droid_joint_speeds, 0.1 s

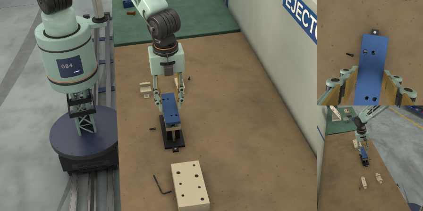R joints -24 45 83 0 51 32, 840 367 1003, 0 0 -100, 14 99 0, 55. Torso joints 145. Base. Camera 1993 101 1944, -77 15 -62, 25 97 -7

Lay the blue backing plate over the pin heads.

[0.00, 0.03, 0.01, 0.00, -0.03, 0.00, 0.75, 0.000, 0.000, 0.000, 0.00]
